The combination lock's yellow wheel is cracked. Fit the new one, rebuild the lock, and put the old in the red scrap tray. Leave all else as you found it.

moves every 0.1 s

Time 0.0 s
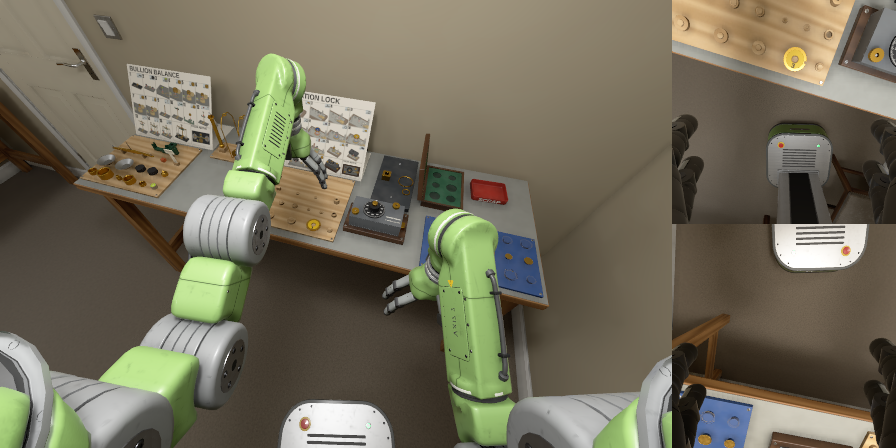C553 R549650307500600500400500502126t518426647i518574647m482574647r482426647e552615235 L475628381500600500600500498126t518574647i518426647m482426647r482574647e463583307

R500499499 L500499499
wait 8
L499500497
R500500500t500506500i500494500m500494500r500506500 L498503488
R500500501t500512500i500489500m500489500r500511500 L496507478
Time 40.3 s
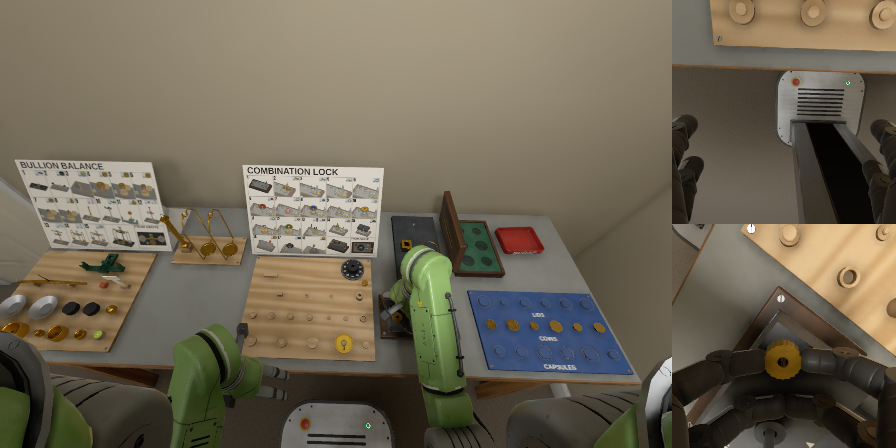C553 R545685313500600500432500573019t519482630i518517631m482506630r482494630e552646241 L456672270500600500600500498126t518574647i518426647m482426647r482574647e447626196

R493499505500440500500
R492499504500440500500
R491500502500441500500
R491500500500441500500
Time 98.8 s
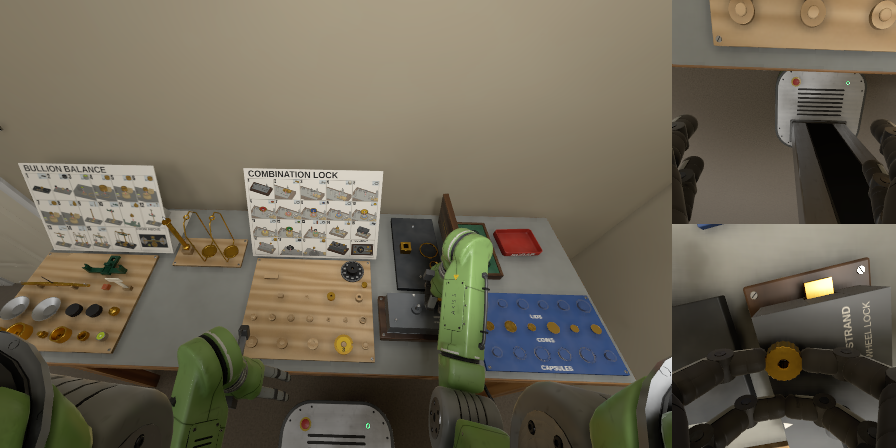C553 R570687326500600500477500403019t519483631i518518630m482506629r482495630e554642252 L456675270500600500600500498126t518574647i518426647m482426647r482574647e447629196

R499498494500465500500
R500497497
R500497499
hold
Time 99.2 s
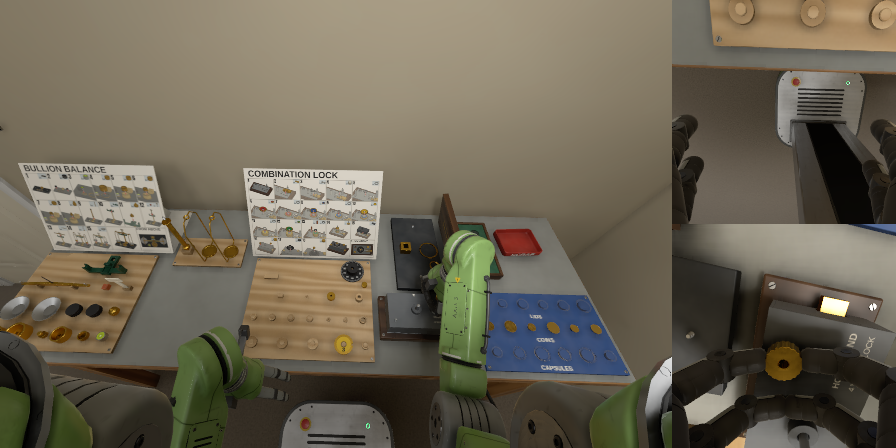C553 R569687324500600500520500402019t519483631i518518630m482506629r482495630e554641250 L456675270500600500600500498126t518574647i518426647m482426647r482574647e447629196

Rt499507497i501491496m500492497r500508496
Rt499505498i501494498m500495499r500505498
Rm500495498e500506502 Le500507501
R499496500
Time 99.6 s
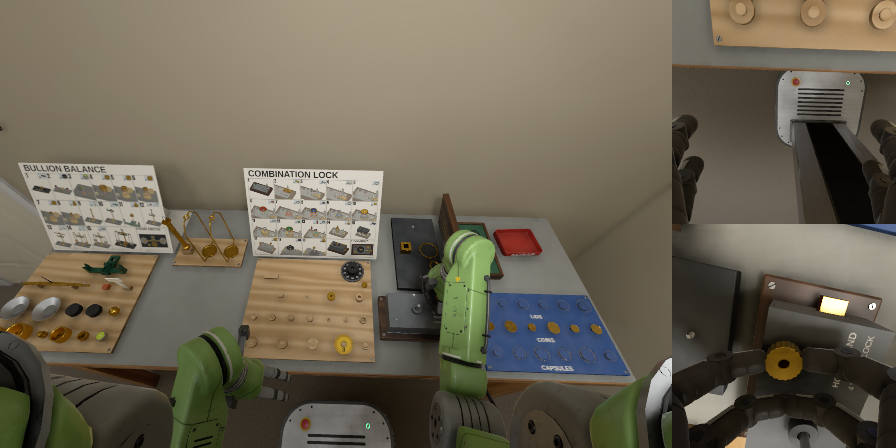C553 R570686324500600500519500402020t518482631i518518631m482506630r482495631e554641251 L456674270500600500600500498126t518574647i518426647m482426647r482574647e447629196

R498491500
R492482500500499500500
R483477500
R469480502500499500500
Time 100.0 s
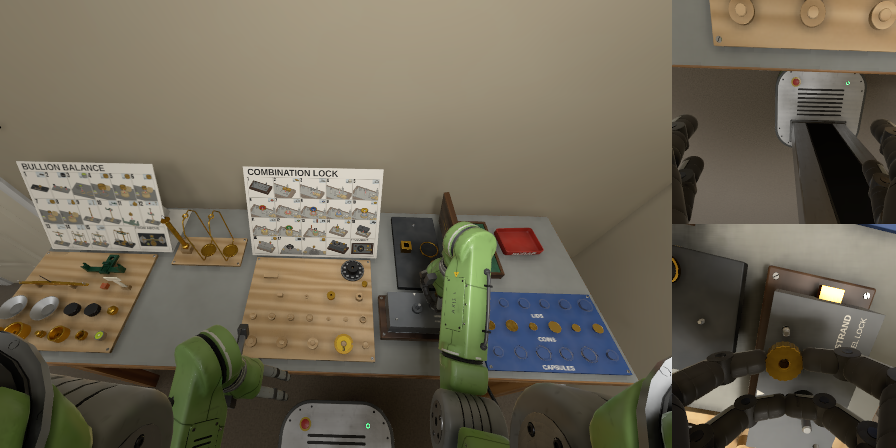C553 R566678324500600500520500402020t518482631i518519631m482506630r482495631e553638251 L456674270500600500600500498126t518574647i518426647m482426647r482574647e447629196

R457489504i500491496m500494496r500506496
R451497505500498500500t500506496i500490495m500492495r500508495
R450504504t500507496i500489494r500509494
R450509504500498501500t500508496i500488494m500490494r500510494
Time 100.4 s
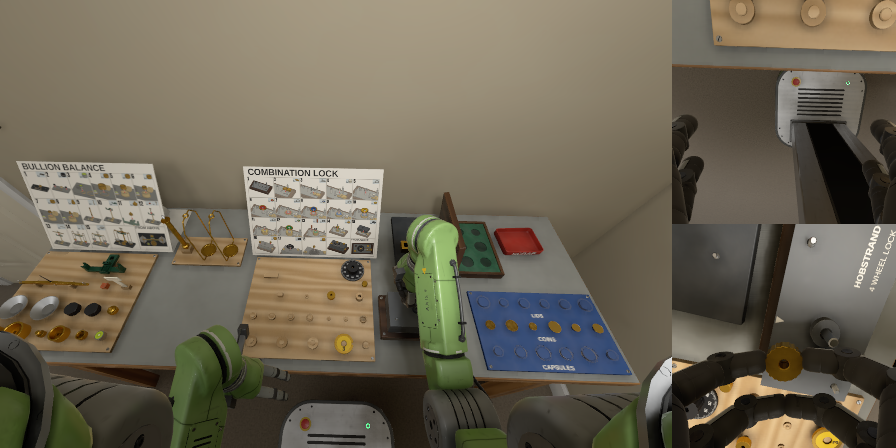C553 R546676326501600500522500402020t518483630i518518631m482506630r482495630e551638253 L456674270500600500600500498126t518574647i518426647m482426647r482574647e447629196

R451512504i500487493m500489493r500511492
R451513504500499501500t501509495i500486493r500512492
R451513504500499501500m500489493
R451513504500498501500
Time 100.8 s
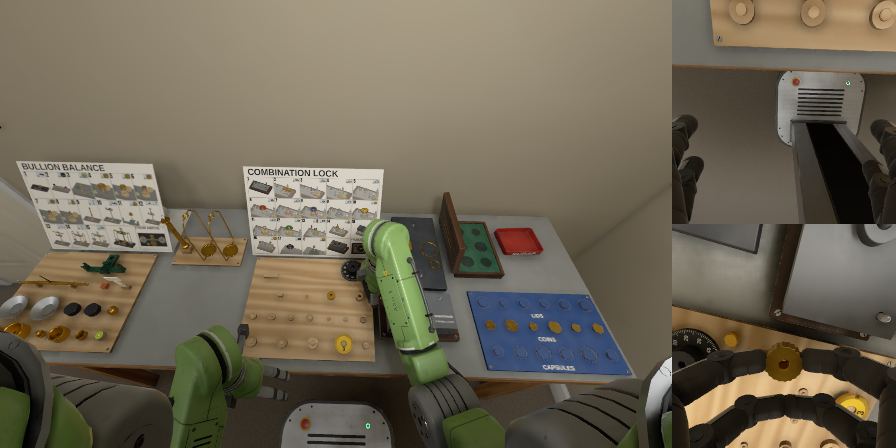C553 R525682327501600500524500403019t519483630i518518630m482506630r482495630e547641257 L456674270500600500600500498126t518574647i518426647m482426647r482574647e447629196

R451513504
R451513504500498501500
R452513504
R451513504501499501500
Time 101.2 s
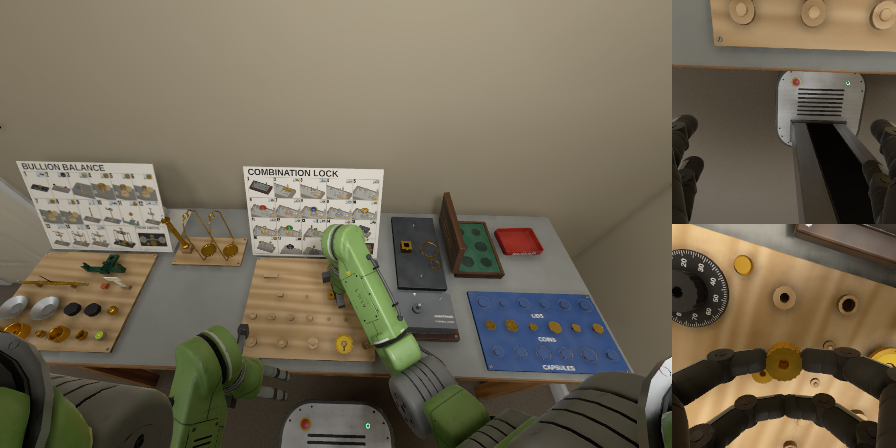C553 R504688329501600499527499404019t519483630i518518630m482506630r482495630e539641264 L456674270500600500600500498126t518574647i518426647m482426647r482574647e447629196

R451513504501499501500
R451513504501498502500e477490515 Le500501500
R453514504
R462517504501499501500
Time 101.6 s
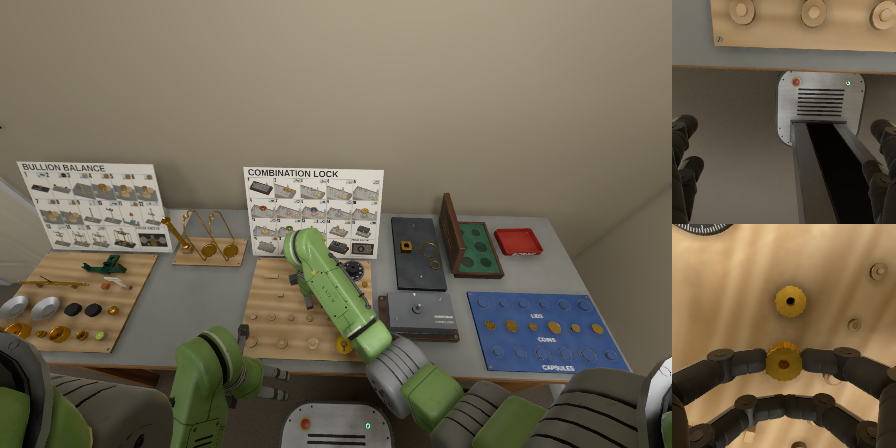C553 R485693331501600499529499404019t519483630i518518630m482506630r482495630e529638270 L456674270500600500600500498126t518574647i518426647m482426647r482574647e448629196

R472519503
R485515501
R496509500
hold
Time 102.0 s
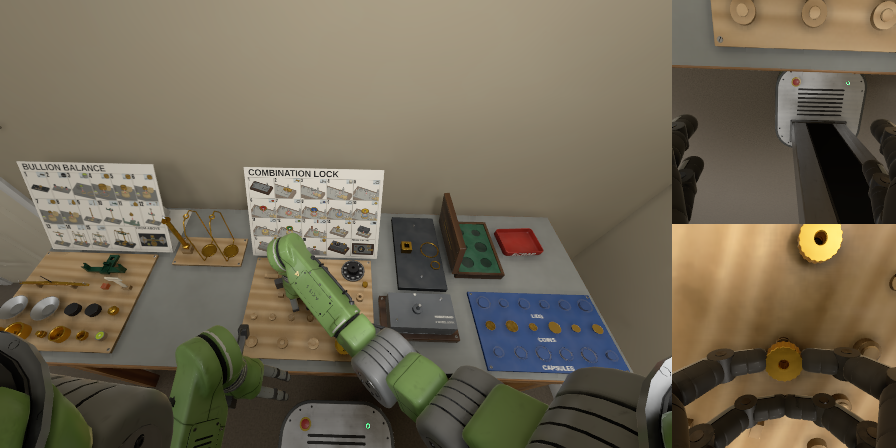C553 R475701332501600500530500404019t519483630i518518630m482506630r482495630e525637273 L456674270500600500600500498126t518574647i518426647m482426647r482574647e448629196

R502501500500500501500
hold
hold
R501499499
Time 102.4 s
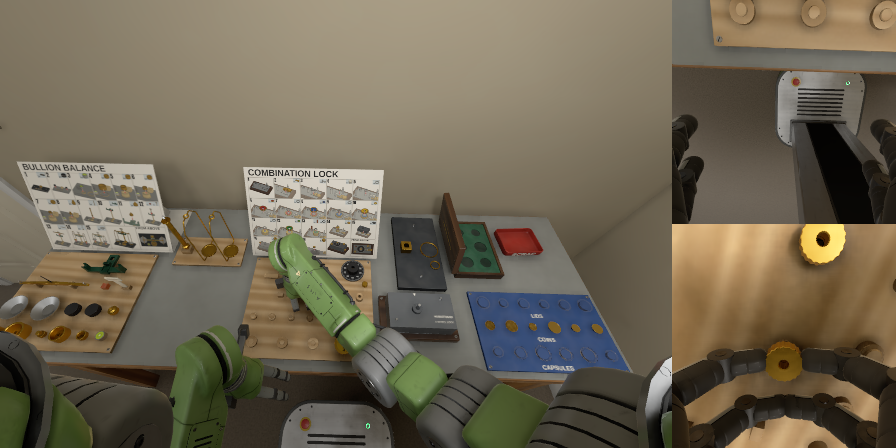C553 R475701332500600500530500404019t519483630i518518630m482506630r482495630e525637273 L456674270500600500600500498126t518574647i518426647m482426647r482574647e448629196

hold
R501500499
R501502500
R501504500
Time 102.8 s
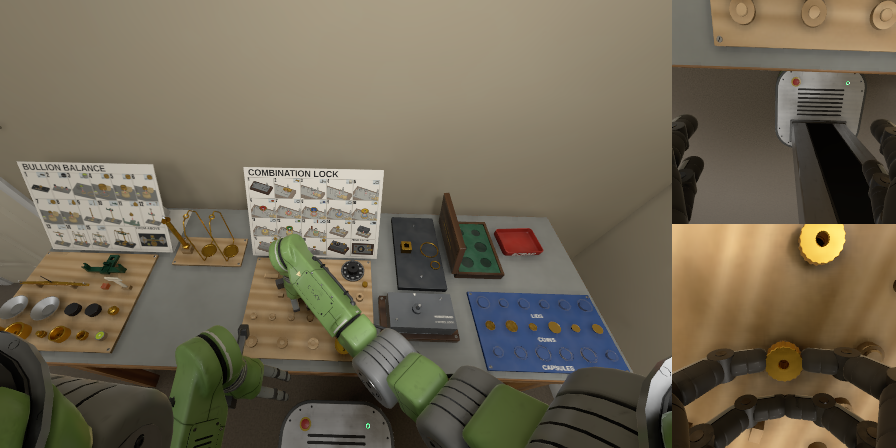C553 R475702332500600500530500404019t519483630i518518630m482506630r482495630e525637273 L456674270500600500600500498126t518574647i518426647m482426647r482574647e448629196

R501504500
R501503499
hold
hold
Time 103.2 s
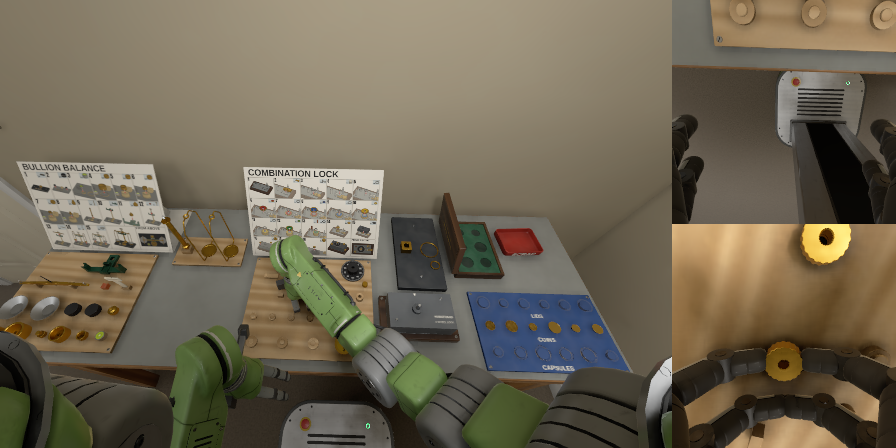C553 R475703332500600500530500404019t519483630i518518630m482506630r482495630e525637273 L456674270500600500600500498126t518574647i518426647m482426647r482574647e448629196

hold
hold
hold
R502499500
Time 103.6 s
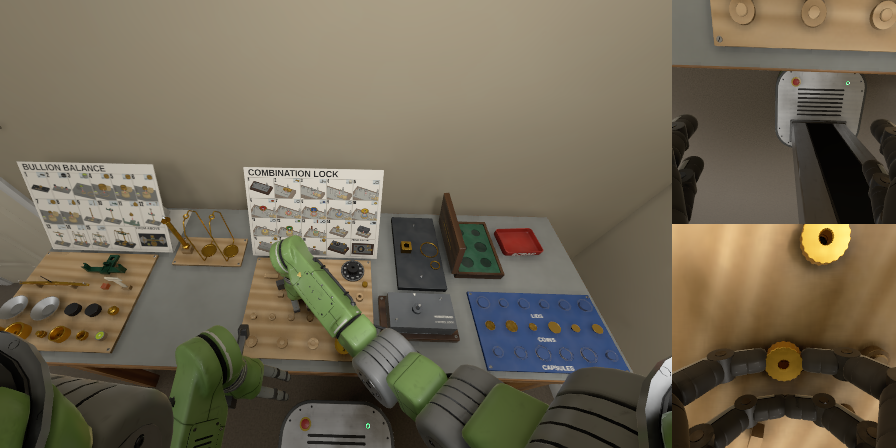C553 R475703332500600500530500404019t519483630i518518630m482506630r482495630e525637273 L456674270500600500600500498126t518574647i518426647m482426647r482574647e448629196

hold
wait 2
Rt500505498i500493497m500494497r500506497
R501500499t500499500i500499500m500499500r500501500
Ri500501500m500501500r500499500
